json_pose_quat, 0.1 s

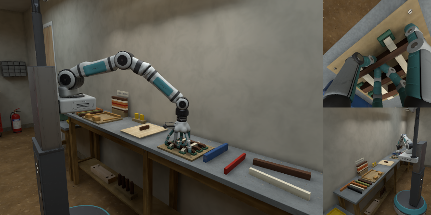R 516 -487 38, -2 0 -100, 99 11 -2, 13, tips 0 -16 146, 89 -29 145, 8 12 146, -7 12 145, -89 -29 145. Base. Camera -272 -1279 484, 62 76 -19, 78 -63 1
{"arm": {"position": [0.516, -0.487, 0.038], "rotation": [0.008, -0.666, -0.746, 0.006], "gripper": 0.013, "thumb": [0.000, -0.016, 0.146], "index": [0.089, -0.029, 0.145], "middle": [0.008, 0.012, 0.146], "ring": [-0.007, 0.012, 0.145], "little": [-0.089, -0.029, 0.145]}, "base": [0.000, 0.000, 0.000]}

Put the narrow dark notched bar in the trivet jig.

{"arm": {"position": [0.516, -0.487, 0.042], "gripper": 0.015, "thumb": [0.000, -0.017, 0.146], "index": [0.090, -0.029, 0.145], "middle": [0.009, 0.012, 0.146], "ring": [-0.008, 0.012, 0.145], "little": [-0.089, -0.028, 0.145]}}
